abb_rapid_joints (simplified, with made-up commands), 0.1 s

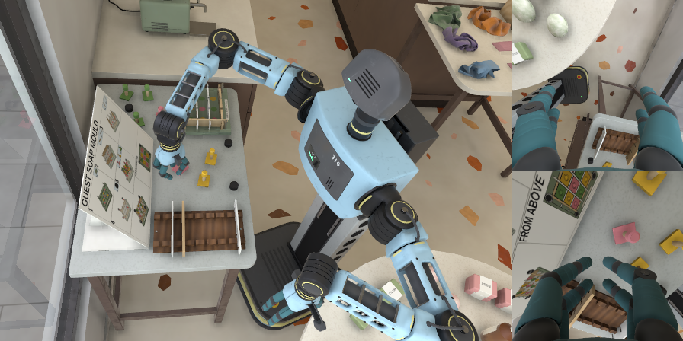R joints 102 52 -111 100 -85 79 33, 485 -246 958, -1 -1 -100, -97 -22 1, 13, tips 19 -15 131, 19 15 131, -19 15 131, -19 -15 131. L joints 95 84 -82 133 -81 99 46, 345 297 1050, 0 0 -100, 100 -5 0, 112, tips 19 66 131, 19 -66 131, -19 -66 131, -19 66 131. Torso joints 724. Base. Camera 691 454 2031, -35 -46 -81, -90 41 16
T_ROB_R: MoveAbsJ [101.9,52.3,-110.7,99.8,-84.6,78.6,32.7], v10, fine, tool0;
T_ROB_R: g_MoveTo 13.5;
T_ROB_R: Set_thumb [18.6,-14.9,131.0];
T_ROB_R: Set_index [18.6,14.8,131.3];
T_ROB_R: Set_middle [-18.6,15.1,131.3];
T_ROB_R: Set_ring [-18.6,-14.8,131.2];
T_ROB_L: MoveAbsJ [94.7,84.1,-82.3,133.0,-81.5,98.6,46.4], v10, fine, tool0;
T_ROB_L: g_MoveTo 111.7;
T_ROB_L: Set_thumb [18.6,66.1,131.0];
T_ROB_L: Set_index [18.6,-66.1,131.0];
T_ROB_L: Set_middle [-18.6,-66.1,131.0];
T_ROB_L: Set_ring [-18.6,66.2,131.0];
Set_torso [724.0];
Set_base [0.0,0.0,0.0];

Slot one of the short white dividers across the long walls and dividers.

T_ROB_R: MoveAbsJ [99.6,38.7,-108.5,91.8,-82.7,77.5,55.6], v600, fine, tool0;
T_ROB_R: g_MoveTo 13.9;
T_ROB_R: Set_thumb [18.6,-14.9,131.7];
T_ROB_R: Set_index [18.6,14.7,131.6];
T_ROB_R: Set_middle [-18.6,15.4,131.4];
T_ROB_R: Set_ring [-18.6,-15.5,131.5];
T_ROB_L: MoveAbsJ [94.7,84.2,-82.3,133.0,-81.4,98.5,46.3], v10, fine, tool0;
Set_base [-0.1,0.0,0.0];
